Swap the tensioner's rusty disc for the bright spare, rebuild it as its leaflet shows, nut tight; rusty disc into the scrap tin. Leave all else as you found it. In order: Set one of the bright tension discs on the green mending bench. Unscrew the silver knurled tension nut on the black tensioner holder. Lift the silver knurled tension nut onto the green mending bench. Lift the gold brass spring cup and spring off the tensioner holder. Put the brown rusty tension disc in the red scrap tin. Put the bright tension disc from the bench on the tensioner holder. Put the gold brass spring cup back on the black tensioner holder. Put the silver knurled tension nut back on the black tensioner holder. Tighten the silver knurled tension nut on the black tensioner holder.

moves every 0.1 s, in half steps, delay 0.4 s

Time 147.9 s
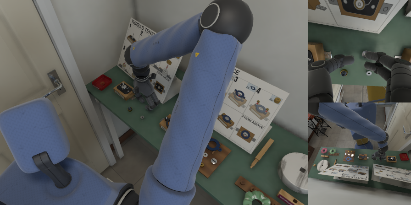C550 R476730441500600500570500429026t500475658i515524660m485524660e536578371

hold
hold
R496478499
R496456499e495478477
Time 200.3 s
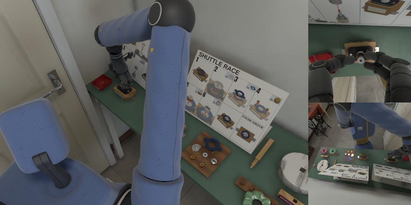C550 R446718470500600499569499427022t500477658i515522660m485522660e505580385

R499498496499392502500
R499498496499396502500
R501498496500408500500e474492490
R501498496500416500500e497502501
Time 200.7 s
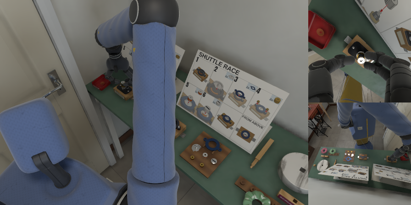C550 R445718469501600500600499500022t500477658i515522660m485522660e494573380

R501498498500418500500e507504504
R501498498500418500500e505504504
R501498498500426500500e503502503
R501496498500456500500
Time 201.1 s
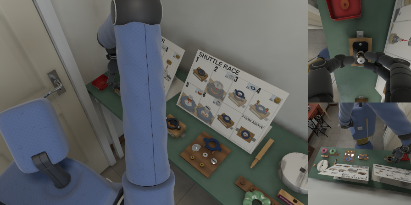C550 R446718469500600500572500570022t500477658i515522660m485522660e484570376

R499498497
hold
hold
R498498499500502500500t500506501i500495500m500495500
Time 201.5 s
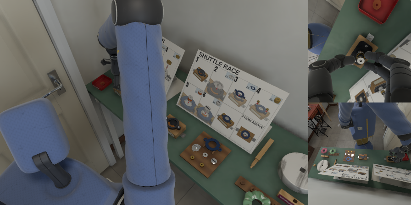C550 R446718469500600500519500598022t500477658i515522660m485522660e485570376

R498498499500504500500
R499498497500506500500t500506500i500495500m500495500
R499498497500506500500t500504500i500495500m500495500
R498498499500506500500i500495500m500495500
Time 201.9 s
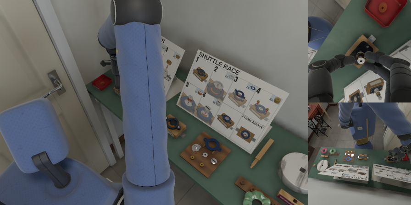C550 R446718469500600500513500599022t500477658i515522660m485522660e485569376

R498498499500510500500t500499500i500495500m500495500
R498498499500520500500t500498500i500494500m500500499
R498498499500536500500t500501499i500499499m500499499
R496498499501566498500t500504498i500499498m500498498
